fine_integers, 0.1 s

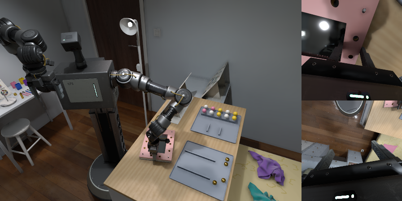R 383 -51 612, 0 0 -100, 0 100 0, 110. L 290 427 36, -1 0 -100, 98 -18 -1, 51. Base. Camera 1128 472 1100, -81 -5 -59, -1 100 -6
38302,-5104,61202,0,31416,-5,11000,28982,42735,3592,-24014,-20099,105,5071,0,0,0

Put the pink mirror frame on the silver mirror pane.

38328,-5076,61202,-1,31420,-2,11000,28895,42722,3473,-24015,-20100,109,6472,-1,3,-2
